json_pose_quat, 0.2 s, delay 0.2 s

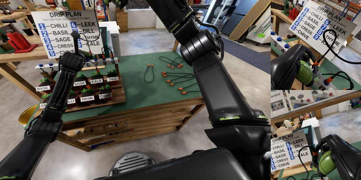R 679 -6 448, 41 69 -59, 89 -44 10, 2, tips 19 34 106, 20 56 108, 7 45 63, -10 43 56, -22 42 51. L 683 134 224, 71 -54 -46, -62 -78 -5, 1, tips 17 -34 106, 19 -57 108, 7 -44 64, -10 -42 58, -21 -41 52. Base. Camera 101 -16 493, 65 -14 -74, -21 -98 0
{"right": {"position": [0.679, -0.006, 0.448], "rotation": [0.200, -0.745, -0.491, -0.405], "gripper": 0.002, "thumb": [0.019, 0.034, 0.106], "index": [0.020, 0.056, 0.108], "middle": [0.007, 0.045, 0.063], "ring": [-0.010, 0.043, 0.056], "little": [-0.022, 0.042, 0.051]}, "left": {"position": [0.683, 0.134, 0.224], "rotation": [0.152, 0.802, -0.292, 0.497], "gripper": 0.001, "thumb": [0.017, -0.034, 0.106], "index": [0.019, -0.057, 0.108], "middle": [0.007, -0.044, 0.064], "ring": [-0.010, -0.042, 0.058], "little": [-0.021, -0.041, 0.052]}, "base": [0.000, 0.000, 0.000]}

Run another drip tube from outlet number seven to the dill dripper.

{"right": {"gripper": 0.000, "thumb": [0.020, 0.040, 0.103], "index": [0.020, 0.048, 0.104], "ring": [-0.010, 0.044, 0.055], "little": [-0.021, 0.041, 0.052]}, "left": {"position": [0.703, 0.122, 0.206], "rotation": [0.154, 0.822, -0.285, 0.468], "gripper": 0.000, "thumb": [0.018, -0.039, 0.104], "index": [0.019, -0.053, 0.106], "middle": [0.007, -0.044, 0.065], "little": [-0.021, -0.041, 0.051]}}
